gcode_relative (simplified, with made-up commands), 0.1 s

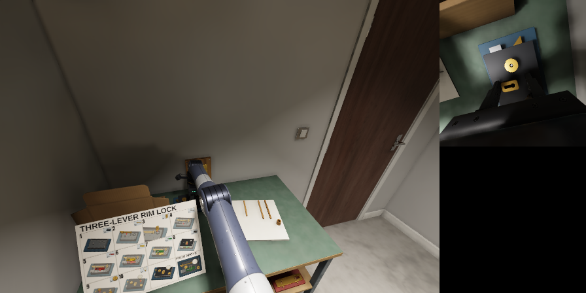R 746 70 56, 0 20 -98, 100 -5 -1, 53. Base. Camera 29 125 776, 84 -27 -47, -31 -95 0

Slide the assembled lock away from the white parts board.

G91 G1 X-0.2 Y-0.3 Z0.9 A0.0 B0.0 C0.0 S55.6
